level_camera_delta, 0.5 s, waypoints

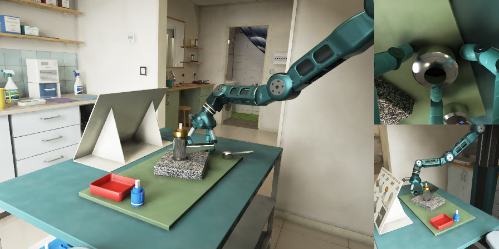R 81 344 1055, 0 100 0, 99 0 12, 67, tips 0 -42 152, 36 21 152, -36 21 152. Camera 371, 1 22 97, 100 -4 0

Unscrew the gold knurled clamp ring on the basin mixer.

R493447484505504509497t500502500i498499500m502499500
